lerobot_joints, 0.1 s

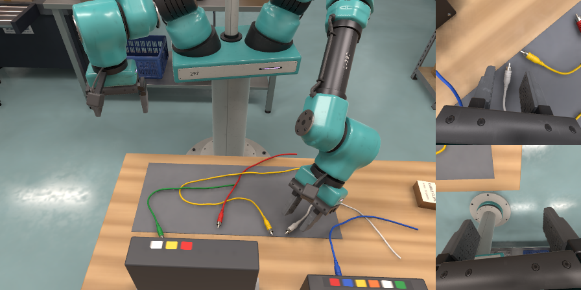R joints 1 25 111 -28 47 18, 564 -348 978, 0 0 -100, 0 -100 0, 94. L joints -13 64 64 9 33 -55, 819 12 847, 29 -47 -83, -85 -53 0, 38. Camera 1145 -199 1425, -69 8 -72, 12 99 0
{"right_j1.pos": 1.4, "right_j2.pos": 24.7, "right_j3.pos": 110.8, "right_j4.pos": -27.7, "right_j5.pos": 47.5, "right_j6.pos": 18.0, "right_grip.pos": 100, "left_j1.pos": -13.0, "left_j2.pos": 64.3, "left_j3.pos": 64.3, "left_j4.pos": 9.2, "left_j5.pos": 32.8, "left_j6.pos": -54.7, "left_grip.pos": 40}

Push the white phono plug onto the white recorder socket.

{"right_j1.pos": 1.4, "right_j2.pos": 24.8, "right_j3.pos": 110.7, "right_j4.pos": -27.7, "right_j5.pos": 47.5, "right_j6.pos": 18.0, "right_grip.pos": 100, "left_j1.pos": -12.9, "left_j2.pos": 64.7, "left_j3.pos": 64.2, "left_j4.pos": 9.4, "left_j5.pos": 32.6, "left_j6.pos": -54.9, "left_grip.pos": 41}
